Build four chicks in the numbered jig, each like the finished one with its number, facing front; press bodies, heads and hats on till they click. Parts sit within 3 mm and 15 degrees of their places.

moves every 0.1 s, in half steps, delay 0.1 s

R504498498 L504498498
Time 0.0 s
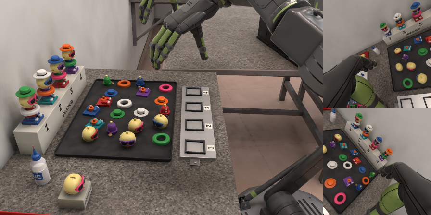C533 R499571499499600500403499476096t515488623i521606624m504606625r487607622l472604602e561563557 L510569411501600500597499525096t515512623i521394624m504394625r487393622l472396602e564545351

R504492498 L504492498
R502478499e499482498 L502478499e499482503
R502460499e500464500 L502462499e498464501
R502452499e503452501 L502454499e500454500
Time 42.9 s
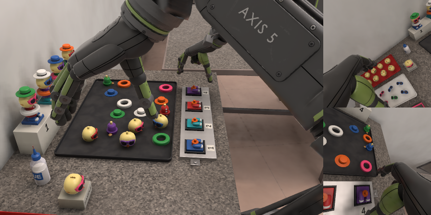C533 R528614484501600503420499560096t515490623i524604625m506605625r490541566l478539559e576551537 L481559340501600500600499493096t515512623i521394624m504394625r487393622l472396602e553543288

R489486483500492500500t500513500i500489500m500488500e484494494
R486490480500490500500t500514500i500489500m500488500
R481494476500488500500t500514500i500489500m500488500
R480496472498486501500t500513500i500489500m500488500
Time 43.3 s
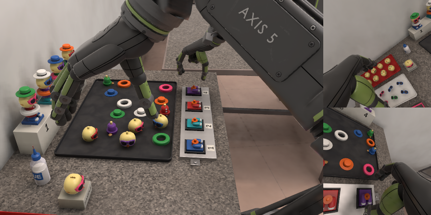C533 R525612481501600503417499556064t515509624i524588626m506588625r490541566l478539559e573550535 L481559340501600500600499493096t515512623i521394624m504394625r487393622l472396602e553543288

R481496469498486501500t500509500i500489500m500488500
R479498470498486501500t500502500i500490500m500490500
R479498470500484500500t500501500i500494500m500495500
R479500470500484500500i500498500m500499500
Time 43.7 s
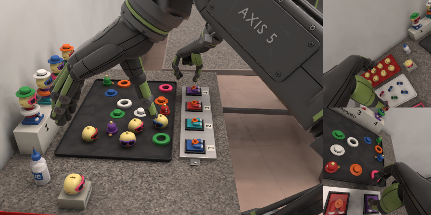C533 R520611474500600502412499547037t515522624i524574626m506574625r490541566l478539559e567550533 L481559340501600500600499493096t515512623i521394624m504394625r487393622l472396602e553543288

R479500470498486501500t500507499i500497499m500498499r500500499l501500499
R479502470498486501500t500501500m500498500r500499500l501500500
R479502470498486501500t500506499i500495499m500496499r500500499l500500499
R479502470498486501500t500498500i500501500m500500501r500500501l500500501
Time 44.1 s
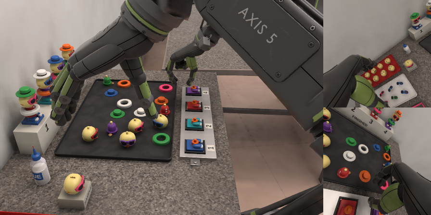C533 R515612468500600502407500537030t515525624i524570625m506571625r490540565l479539559e562551530 L481559340501600500600499493096t515512623i521394624m504394625r487393622l472396602e553543288

R479504470500486500500e475494485
R479504470500484500500
R479504470498486501500m500501500
R479504470498486501500
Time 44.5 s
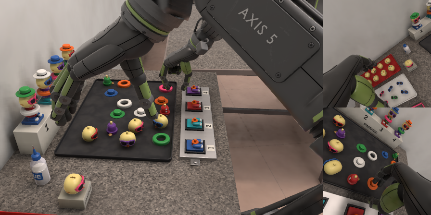C533 R510613461500600502403500526032t515523624i524571625m506571626r490540566l479539560e557550526 L481559340501600500600499493096t515512623i521394624m504394625r487393622l472396602e553543288

R480506472498486501500
R481506474498486501500
R483506475498486501500
R485504478498488501500
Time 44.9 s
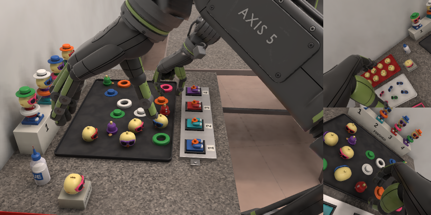C533 R505614455500600501401500516032t515523624i524571625m506571625r490540566l479539560e553551522 L481559340501600500600499493096t515512623i521394624m504394625r487393622l472396602e553543288

R487504482500492500500
R489504487500494500500
R496502493
hold
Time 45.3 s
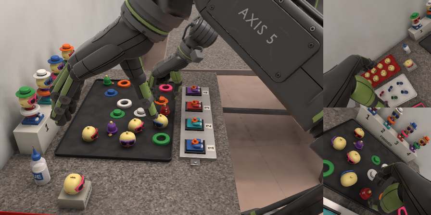C533 R502616451500600501400500509032t515523624i524571625m506571625r490540566l479539560e550552520 L481559340501600500600499493096t515512623i521394624m504394625r487393622l472396602e553543288

R503498501
hold
R501504502
R501524502
R504542503
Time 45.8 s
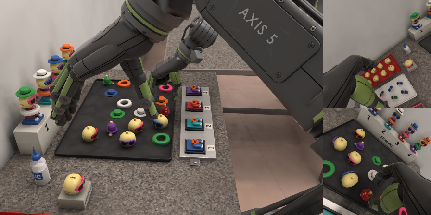C533 R501616450500600500400500508032t515523624i524571625m506571625r490540566l479539560e550553520 L481559340501600500600499493096t515512623i521394624m504394625r487393622l472396602e553543288

R504542503
R501532502t500504501i500496501m500495500e498510496
R503516501
R500504500t500504500i500496500m500495500
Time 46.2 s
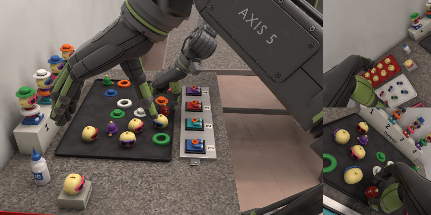C533 R502625451500600500400500508032t515523624i524570625m506570625r490540566l479539560e550557519 L481559340501600500600499493096t515512623i521394624m504394625r487393622l472396602e553543288

R502500499t500506500i500494500m500495500
Ri500494500m500495500
Rt500505500i500495500m500495500
Rt500499499i500493499m500499499
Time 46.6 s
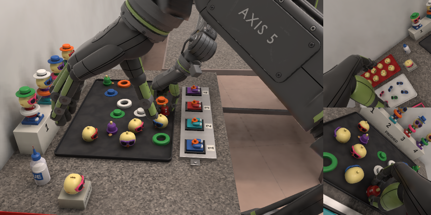C533 R501626450500600500400500508020t515529625i524564626m506565626r490540566l479539560e550557518 L481559340501600500600499493096t515512623i521394624m504394625r487393622l472396602e553543288

Rt500505498i500497499m500497498
R503494501500498500500t500511497i499496498m500495497r500500498l500500498
R506474495500494500500t501517496i499495498m500494498r500500497
R511452481500486500500t501512498i499495499m500495499l501500497
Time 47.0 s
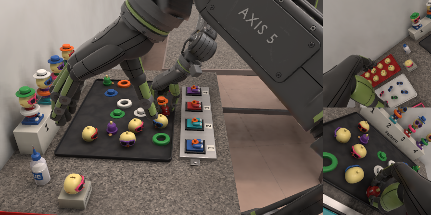C533 R502625450500600500400500508018t515529624i524561625m506563625r490540566l479539560e550557519 L481559340501600500600499493096t515512623i521394624m504394625r487393622l472396602e553543288

R520446459500468500500i499494499r500500497
R528450439500454500500m500494498r500500497l501501497
R536462424500444500500e481476485
R538474419498440501500r500500497l500500498e478480477
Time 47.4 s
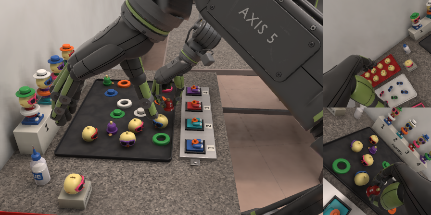C533 R505615442500600501401500486017t515530625i524562626m506563625r490540562l479540556e549552518 L481559340501600500600499493096t515512623i521394624m504394625r487393622l472396602e553543288

R540486418497438499500r500500497l500500498e476486474
R541492420499438498500e472488465
R539496421500440500500t502512497i499494498r500501497l500501498e469488464
R538500423498442501500t502514496i499493497m499493497l500501498e469488459
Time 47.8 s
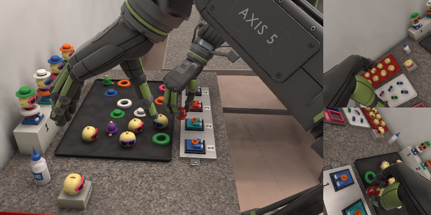C533 R513612424500600501417501444017t515530625i524561626m507563625r491540559l479540553e543548512 L481559340501600500600499493096t515512623i521394624m504394625r487393622l472396602e553543288

R534502432498448501500t502515495i498492497
R526500447498460501500r499501499l500501499
R515500472499478498500t501513496i499493498l500501499
Rt501510497i499494498m500495498r499501499
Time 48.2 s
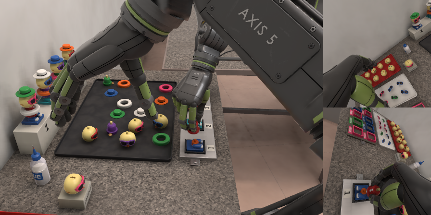C533 R520613409500600501444500417016t516531624i524562625m506562625r490541557l478541552e537546503 L481559340501600500600499493096t515512623i521394624m504394625r487393622l472396602e553543288

Rr500502499
hold
hold
R501500502499500503500
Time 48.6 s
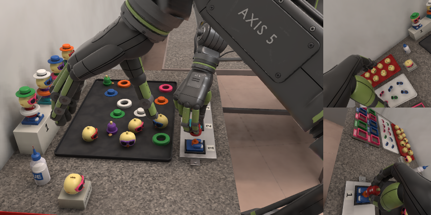C533 R521613408501600501447501415016t516530624i524561625m506562625r490543556l478542551e537546503 L481559340501600500600499493096t515512623i521394624m504394625r487393622l472396602e552543288

R503508501498494505500
R505518502497490508500
R506520504
R505516502
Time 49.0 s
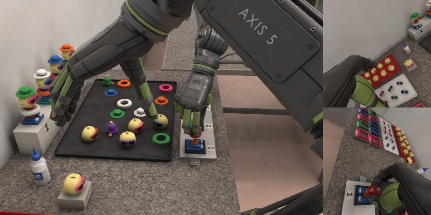C533 R521615408497600500450498413016t516530624i524562625m506562625r490543556l478542551e537548503 L481559340501600500600499493096t515512623i521394624m504394625r487393622l472396602e553543288

R503514501
R501514502
R501508502
hold
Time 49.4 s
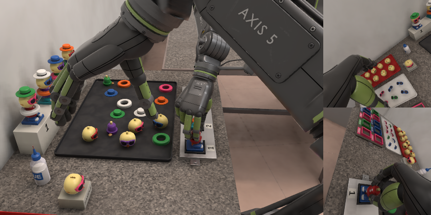C533 R521619408497600499451498413016t516530624i524562625m506562625r490543556l478542551e538551503 L481559340501600500600499493096t515512623i521394624m504394625r487393622l472396602e553543288

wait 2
Rt500511497i499495499
R503500501500498500500
R501506502500496500500
R501512502
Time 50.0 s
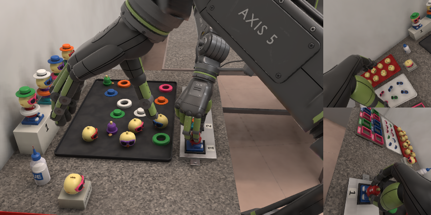C533 R521619408497600499451498413017t516530624i524562626m506562625r490543556l478542551e538551503 L481559340501600500600499493096t515512623i521394624m504394625r487393622l472396602e553543288

R504516503500498500500
R504516503t500513497i499494498m500495498
R502516504t500515496i499494498m500494498
R502510504i499493498
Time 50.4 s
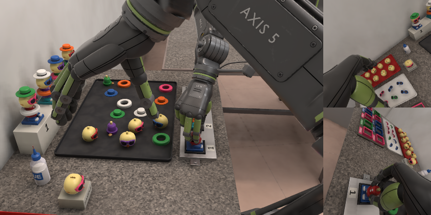C533 R521620408496600499453497412016t516530624i523561625m506561624r490543556l478542551e538552503 L481559340501600500600499493096t515512623i521394624m504394625r487393622l472396602e553543288

R502502504t501516496
R502496504
R502492504
R503490501
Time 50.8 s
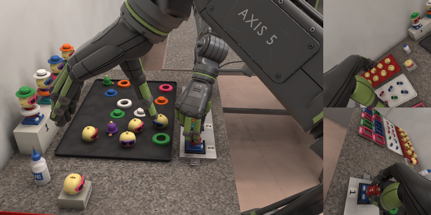C533 R521620408497600499453498412016t516530624i524561626m506562625r490543556l478542551e538551503 L481559340501600500600499493096t515512623i521394624m504394625r487393622l472396602e552543289

R503492501
hold
hold
hold
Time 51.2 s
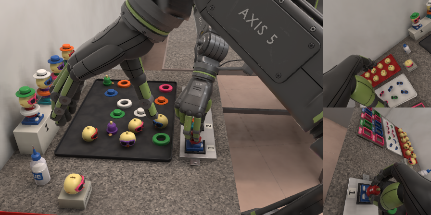C533 R521619408497600499453498412016t516531625i524562626m506562625r490543556l478542551e537550503 L481559340501600500600499493096t515512623i521394624m504394625r487393622l472396602e553543288

R504500503
R504504503t500511497i499494498m500495498
Rt500504499i500498499m500498499
R503502501t500499500i500501500m500501500
Rt500497500i500503500m500503500
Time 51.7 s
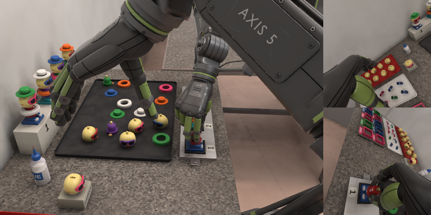C533 R521620408497600499453498412017t516530625i524562626m506562625r490543556l478542551e538551504 L481559340501600500600499493096t515512623i521394624m504394625r487393622l472396602e553543288

Rt500495500i500505500m500505500
R501496502t500492500i500510500m500509500r500498504l500498504
R499490503t500495500i500507500m500506500r500499503l500499503
R489476505r500498507l501498506
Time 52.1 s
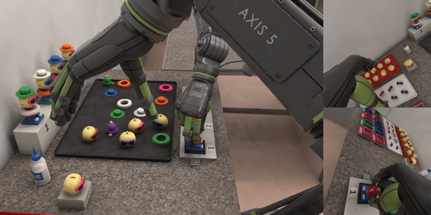C533 R521619408497600499453498412031t515523625i524569626m506569625r490542558l478541553e538551503 L481559340501600500600499493096t515512623i521394624m504394625r487393622l472396602e553543288

R476466510500496500500r500499504l500500503e499460503
R449472518500494500500i500499500l500500503e498450501
R425484528502492499500r500500502l500500502e499454498 Le500500500
R413492531501490497500r500500502
